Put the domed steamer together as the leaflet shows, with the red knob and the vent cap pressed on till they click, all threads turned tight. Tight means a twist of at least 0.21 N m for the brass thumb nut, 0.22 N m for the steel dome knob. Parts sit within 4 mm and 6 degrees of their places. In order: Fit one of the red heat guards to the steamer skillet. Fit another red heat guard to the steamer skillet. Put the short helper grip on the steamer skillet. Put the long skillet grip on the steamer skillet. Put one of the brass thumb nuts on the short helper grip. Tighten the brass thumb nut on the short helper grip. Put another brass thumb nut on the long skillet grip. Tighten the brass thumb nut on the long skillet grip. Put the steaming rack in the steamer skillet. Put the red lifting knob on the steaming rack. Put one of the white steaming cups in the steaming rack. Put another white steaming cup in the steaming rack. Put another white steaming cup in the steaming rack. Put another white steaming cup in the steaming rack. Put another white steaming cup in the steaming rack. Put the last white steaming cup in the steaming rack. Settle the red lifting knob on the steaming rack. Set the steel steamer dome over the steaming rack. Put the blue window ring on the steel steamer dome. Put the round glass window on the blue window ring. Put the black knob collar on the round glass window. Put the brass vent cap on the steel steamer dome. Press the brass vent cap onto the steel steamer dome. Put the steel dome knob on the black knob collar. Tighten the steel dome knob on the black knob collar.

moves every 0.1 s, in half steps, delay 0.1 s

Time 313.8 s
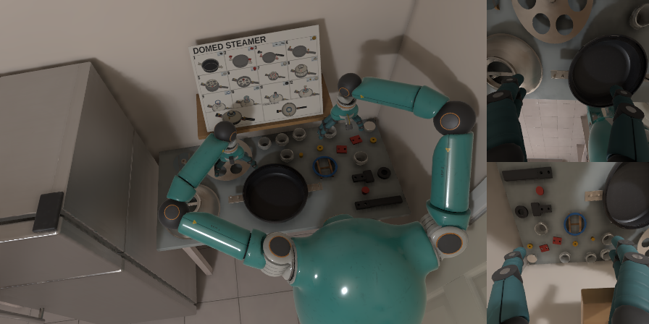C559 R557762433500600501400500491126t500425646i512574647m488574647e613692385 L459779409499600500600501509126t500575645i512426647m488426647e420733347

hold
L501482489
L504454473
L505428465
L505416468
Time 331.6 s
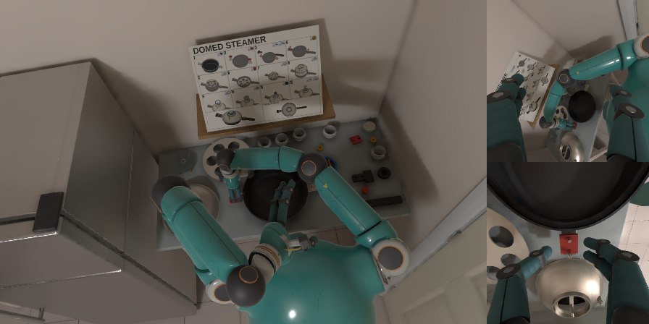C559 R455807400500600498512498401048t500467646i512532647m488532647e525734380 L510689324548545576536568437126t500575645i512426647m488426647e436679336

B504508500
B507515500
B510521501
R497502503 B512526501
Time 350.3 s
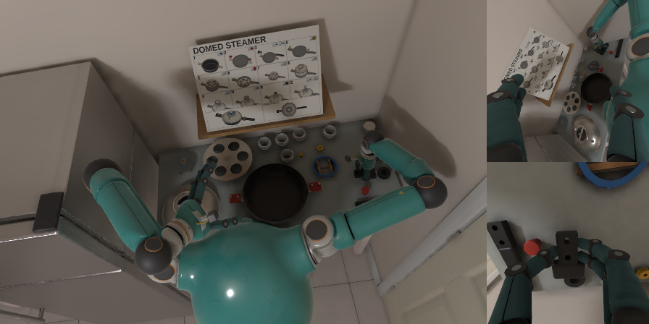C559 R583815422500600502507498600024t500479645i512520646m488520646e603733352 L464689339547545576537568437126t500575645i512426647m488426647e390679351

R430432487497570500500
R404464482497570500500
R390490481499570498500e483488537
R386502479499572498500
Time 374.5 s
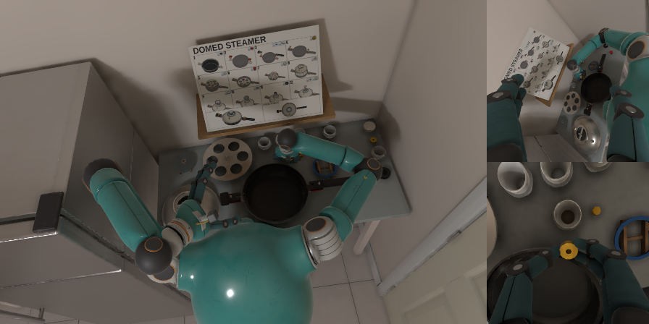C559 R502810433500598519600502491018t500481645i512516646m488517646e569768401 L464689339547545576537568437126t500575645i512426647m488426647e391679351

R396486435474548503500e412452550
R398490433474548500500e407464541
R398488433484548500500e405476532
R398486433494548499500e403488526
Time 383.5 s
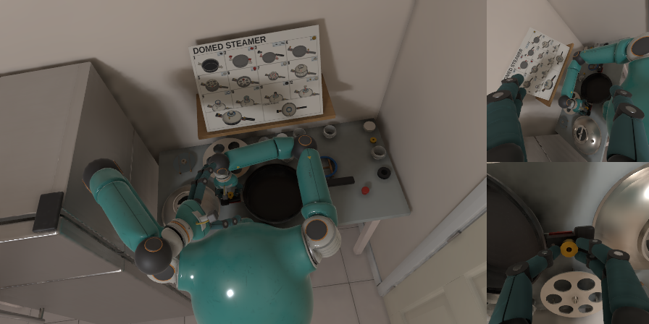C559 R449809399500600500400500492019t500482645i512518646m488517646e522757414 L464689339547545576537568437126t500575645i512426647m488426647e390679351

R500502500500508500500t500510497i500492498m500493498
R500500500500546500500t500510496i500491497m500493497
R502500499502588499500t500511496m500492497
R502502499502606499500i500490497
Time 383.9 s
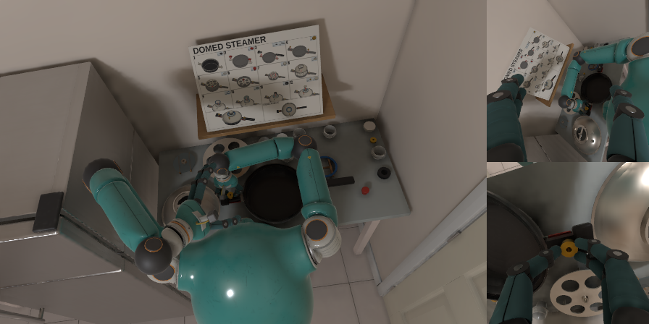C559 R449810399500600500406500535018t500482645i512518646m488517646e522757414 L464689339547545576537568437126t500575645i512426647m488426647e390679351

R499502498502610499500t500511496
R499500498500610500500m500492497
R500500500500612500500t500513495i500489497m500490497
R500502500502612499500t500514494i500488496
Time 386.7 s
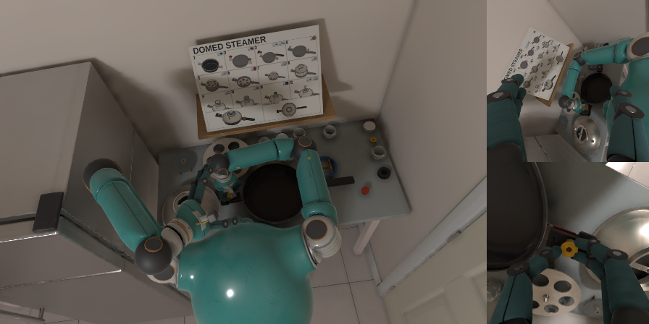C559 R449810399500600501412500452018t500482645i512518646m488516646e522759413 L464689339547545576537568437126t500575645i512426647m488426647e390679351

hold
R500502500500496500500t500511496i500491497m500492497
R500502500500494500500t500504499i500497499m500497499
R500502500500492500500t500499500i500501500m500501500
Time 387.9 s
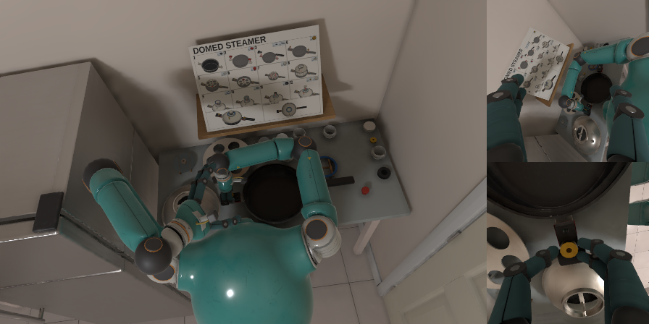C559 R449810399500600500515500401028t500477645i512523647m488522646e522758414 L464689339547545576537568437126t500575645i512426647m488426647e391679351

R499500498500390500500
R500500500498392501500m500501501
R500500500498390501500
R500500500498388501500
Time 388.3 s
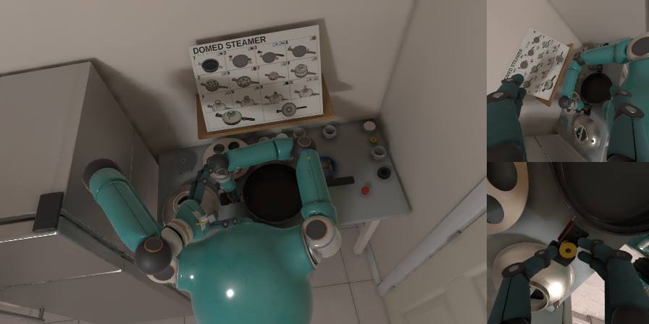C559 R449810399500600500583500444030t500476645i512523647m488523647e522758413 L464689339547545576537568437126t500575645i512426647m488426647e391679351

R499500498498390501500
R499500498500392503500
R500500500500390503500
R502500499498390501500
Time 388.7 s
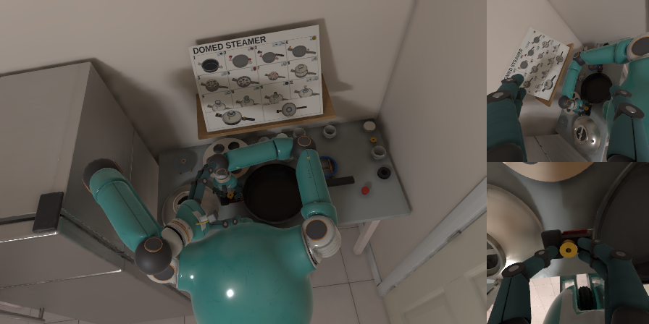C559 R449810399500600500594500534031t500476645i512523647m488523647e522758414 L464689339547545576537568437126t500575645i512426647m488426647e391679351

R502500499498390501500
R500500500498390501500
R500500500501390502500
R502500499500388503500
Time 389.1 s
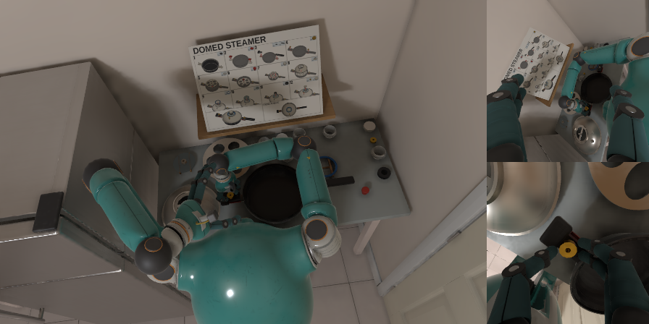C559 R449810399500600500538500592031t500476645i512523647m488523647e522757414 L464689339547545576537568437126t500575645i512426647m488426647e390679351

R502500499498390501500
R500500500498390501500
R500500500498390501500
R501500502498390501500
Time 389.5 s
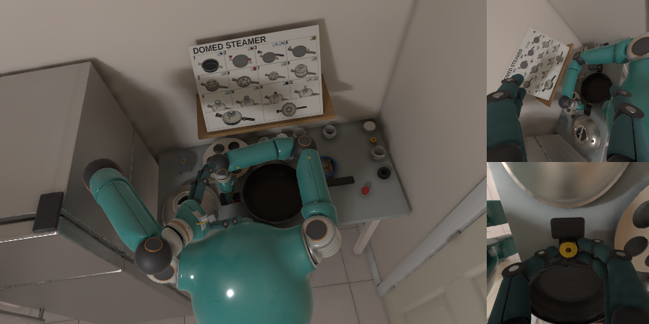C559 R449810399500600500467500594031t500476645i512523647m488523647e522757414 L464689339547545576537568437126t500575645i512426647m488426647e391679351

R503500500500392500500
R502500499501392502500
R500500500498388501500
R500500503498388501500
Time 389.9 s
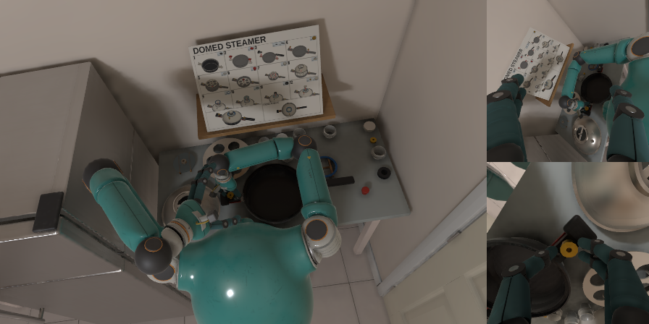C559 R449810399500600500408500540031t500476645i512523647m488523647e522757414 L464689339547545576537568437126t500575645i512426647m488426647e391679351

R500500503498398501500
R500500500498436501500
R500500500500478500500
hold
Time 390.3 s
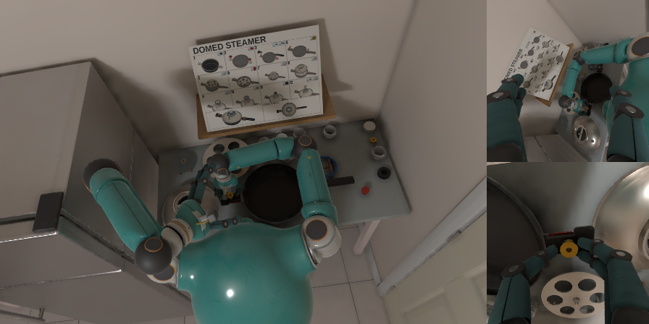C559 R449810399500600500400500492031t500476645i512523647m488523647e522757414 L464689339547545576537568437126t500575645i512426647m488426647e390679351

hold
Rt500503501i500495500m500495500
Rt500504501m500494500
Ri500495500m500494500
Rt500506500i500494500m500494500
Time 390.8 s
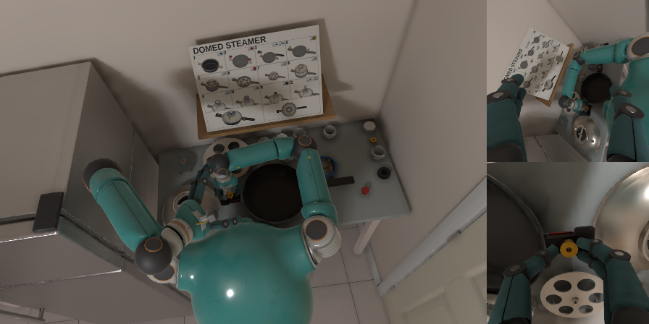C559 R449810399500600500400500492023t500479646i512519647m488519647e522757414 L464689339547545576537568437126t500575645i512426647m488426647e391679351

Rt500506500i500499500m500494500
Rt500506499m500499499
Rt500506498i500494498m500494498
Rt500512495i500489496m500490496
R500500500500508500500t500516492i500485494m500485494
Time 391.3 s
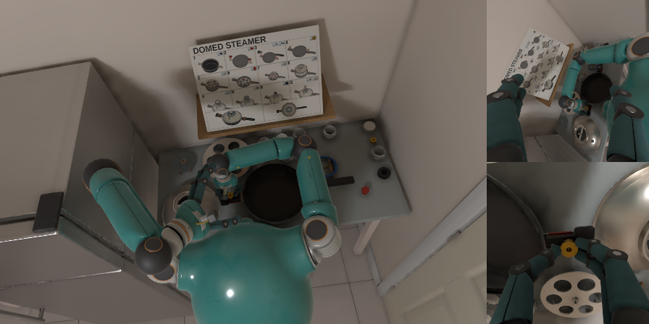C559 R449810399500600500400500492019t500482646i512518647m488517647e522757414 L464689339547545576537568437126t500575645i512426647m488426647e390679351

R500500500500546500500
R500500500500586500500t500516493i500486495m500486495
R502500499502606499500
R502500499500610497500
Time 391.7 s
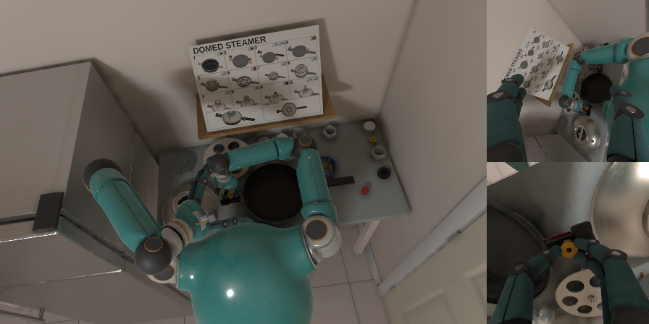C559 R449810399500600500406500535017t500483645i512517646m488516647e522757414 L464689339547545576537568437126t500575645i512426647m488426647e391679351

R499500498500612497500
R499500498502612499500
R500500500502612499500
R500500500500610500500
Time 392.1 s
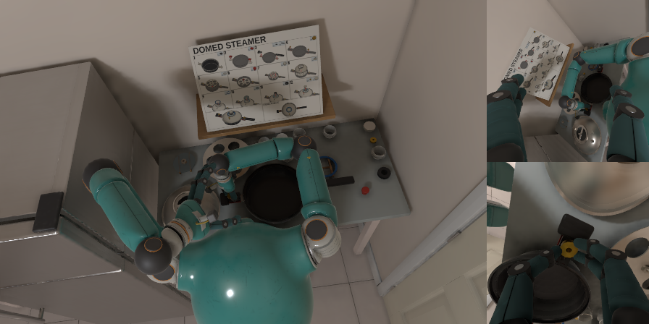C559 R449810399500600500473500596016t500482645i512517646m488516647e522757414 L464689339547545576537568437126t500575645i512426647m488426647e391679351

R500500500502612499500
R500500500502612499500
R500500500500612497500
R500500500499612498500
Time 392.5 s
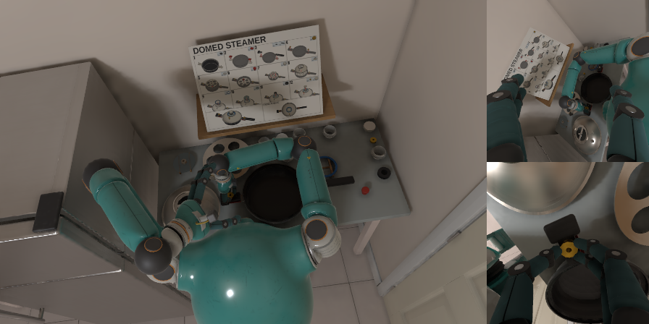C559 R449810398500600500545500589016t500482645i512516646m488515647e522758414 L464689339547545576537568437126t500575645i512426647m488426647e391679351

R500500500502610499500
R500500500502610499500
R500500500502610499500
R501500502502612499500
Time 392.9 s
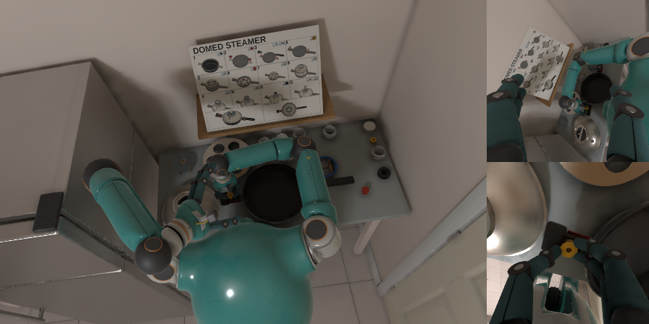C559 R448810399500600500599500517016t500482645i512516646m488515647e522758413 L464689339547545576537568437126t500575645i512426647m488426647e390679351

R501500502502612499500
R501500502500610500500
R501500502499610498500
R501500502500610497500
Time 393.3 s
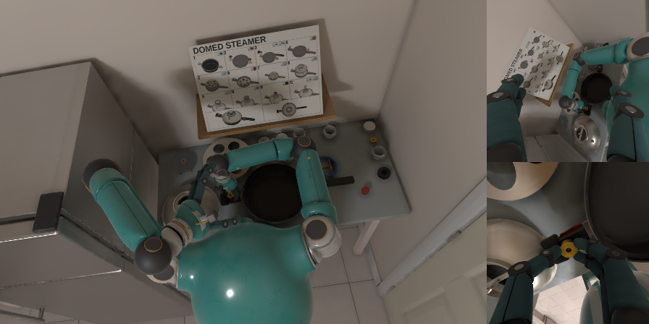C559 R448810399500600500578500438016t500482645i512516646m488515647e522758413 L464689339547545576537568437126t500575645i512426647m488426647e390679351

R501500502502610499500
R501500502502612499500
R503500500502612499500
R503500500500612497500
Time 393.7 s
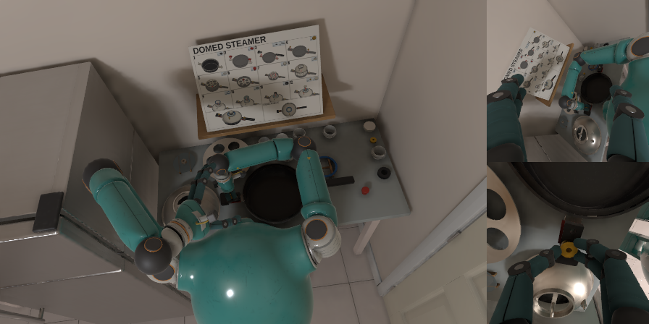C559 R448810399500600501517501401016t500482645i512516646m488515647e522759413 L464689339547545576537568437126t500575645i512426647m488426647e391679351

R503500500499610498500
R503500500500612500500
R502500499502612499500
R502500499502604499500
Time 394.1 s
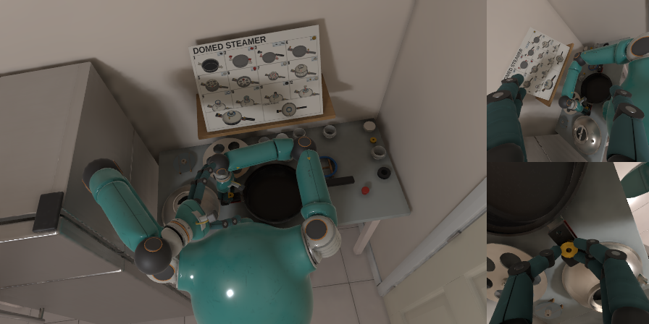C559 R449810399500600500430500429016t500482645i512516646m488516647e522759413 L464689339547545576537568437126t500575645i512426647m488426647e390679351

R502500499500564500500
hold
hold
R500500500
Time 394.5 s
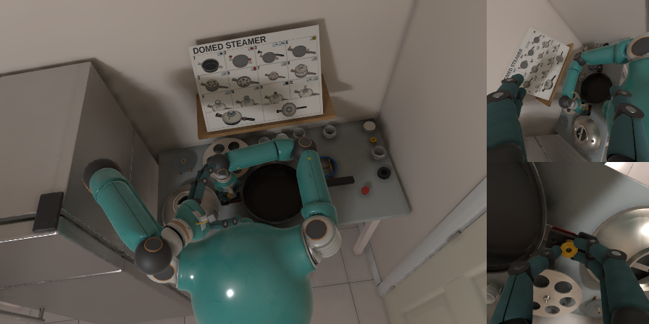C559 R449810399500600500413500451016t500482645i512516646m488516647e522759413 L464689339547545576537568437126t500575645i512426647m488426647e390679351

Rt500513495i500490497m500490496
R500500500500498500500t500504499i500497499m500497499
R500502500500494500500t500499500i500501500m500501500
R500502500500492500500t500498500i500502500m500502500
R500502500500484500500t500497500i500503500m500503500
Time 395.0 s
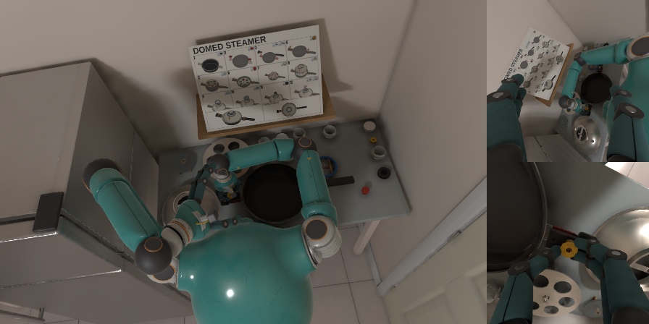C559 R449810399500600500415500448020t500481646i512518647m488517647e522759413 L464689339547545576537568437126t500575645i512426647m488426647e391679351

R500500500500450500500t500496500i500504500m500504500
R500500500498412501500t500495500i500505500m500507500
R500498500498394501500t500497500m500506500
R500500500498390501500i500502500m500503500
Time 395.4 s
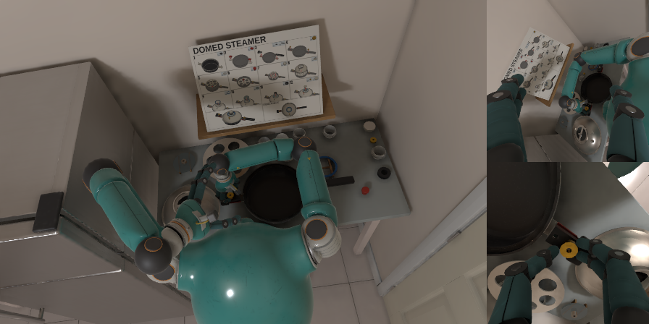C559 R449810399500600500446500416029t500476646i512522647m488522647e522759413 L464689339547545576537568437126t500575645i512426647m488426647e390679351

R498500501501390502500
R498500501501390502500
R500498500498390501500
R499498498498390501500
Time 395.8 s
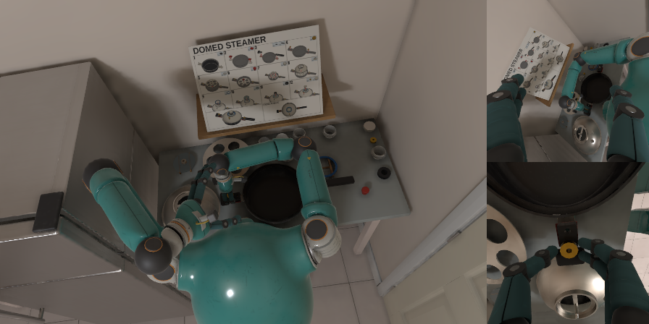C559 R449810399500600500526500403031t500476646i512523647m488524647e522759413 L464689339547545576537568437126t500575645i512426647m488426647e391679351

R499498498498390501500
R499500498500390500500
R500500500501390502500
R500500500500390503500
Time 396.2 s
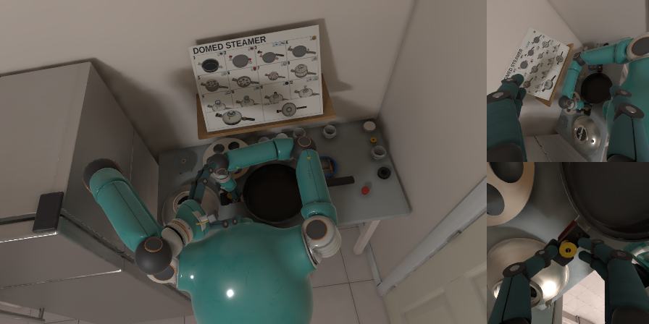C559 R448810399500600500589500454031t500476646i512523647m488524647e522758413 L464689339547545576537568437126t500575645i512426647m488426647e391679351

R500500500498390501500
R500500500498390501500
R499500498498390501500
R500500497498392501500
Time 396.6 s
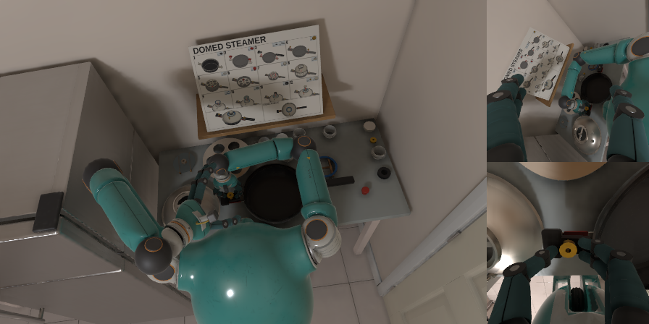C559 R448810399500600500590500544031t500476646i512523647m488524647e522758413 L464689339547545576537568437126t500575645i512426647m488426647e390679351

R502500499498390501500
R503500500500390503500
R500500500500390503500
R500500500498390501500
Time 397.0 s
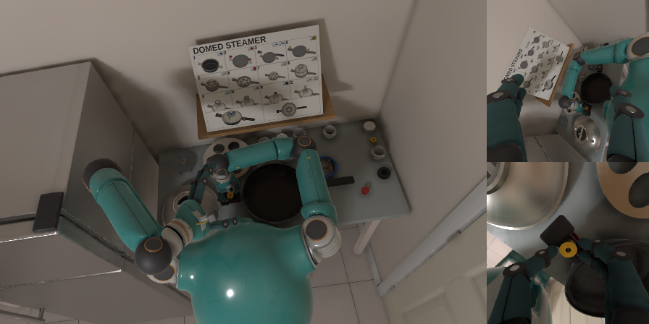C559 R449810399500600500539500592031t500476646i512523647m488524647e522758414 L464689339547545576537568437126t500575645i512426647m488426647e390679351

R500500500500390500500
R502500499500390500500
R502500499498390501500
R501500502498390501500
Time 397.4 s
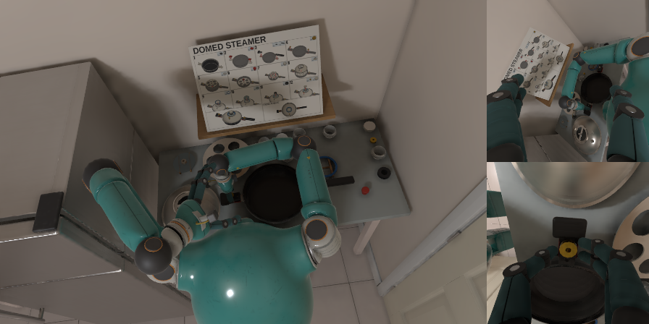C559 R449810399501600500458500591031t500476646i512523647m488524647e522757414 L464689339547545576537568437126t500575645i512426647m488426647e391679351

R501500502498390501500
R501500502498390501500
R501500502498390501500
R500500500498398501500
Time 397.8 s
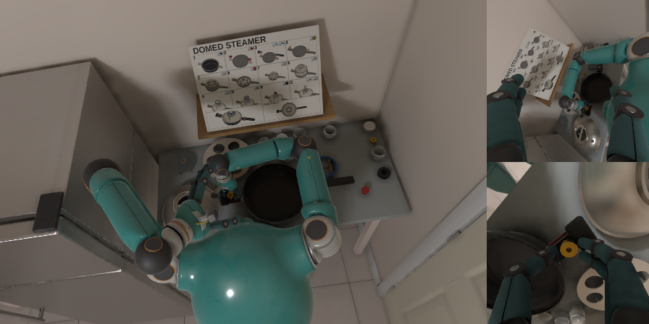C559 R449810399500600500405500530031t500476646i512523647m488524647e522757414 L464689339547545576537568437126t500575645i512426647m488426647e390679351

R500500500498438501500
R500500500500476500500
R500500500500496500500
hold
